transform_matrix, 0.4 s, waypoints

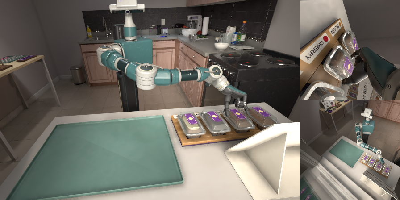R 637 282 85, 54 -24 -81, 41 91 1, 58, tips 11 -3 124, 14 98 125, 6 43 70, -10 41 61, -22 40 55. Base. Camera 989 -369 516, -78 40 -49, 48 88 -4
matrix: -0.737 0.410 0.537 0.637 0.335 0.912 -0.236 0.282 -0.586 0.006 -0.810 0.085; gripper: 0.058; thumb: 0.011 -0.003 0.124; index: 0.014 0.098 0.125; middle: 0.006 0.043 0.070; ring: -0.010 0.041 0.061; little: -0.022 0.040 0.055
base: 0.000 0.000 0.000

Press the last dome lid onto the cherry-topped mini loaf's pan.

matrix: -0.741 0.402 0.538 0.622 0.328 0.916 -0.232 0.234 -0.586 0.005 -0.810 0.115; thumb: 0.015 -0.003 0.124; index: 0.015 0.096 0.125; middle: 0.006 0.044 0.073; ring: -0.010 0.039 0.065; little: -0.021 0.040 0.057
base: 0.000 -0.001 0.000
